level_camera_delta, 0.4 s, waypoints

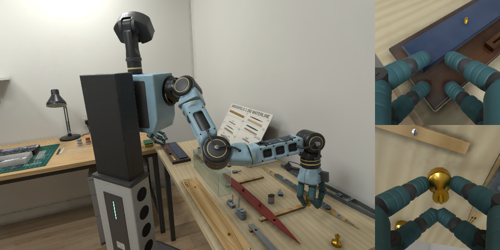R 399 481 652, 8 99 -10, 80 0 59, 18, tips 19 -15 131, 19 19 131, -19 5 127, -19 -5 128. L -193 491 1414, 77 57 -29, -35 0 -94, 13, tips 19 15 131, 19 -15 131, -19 -16 131, -19 16 131. Base. Camera 537, -2 27 96, 100 6 0

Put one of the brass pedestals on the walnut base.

R499426601500418501485t500520491i500469484m500482488r500518488 L500504499500500500501t500500500i500500500m500493502r500509502 B500500500
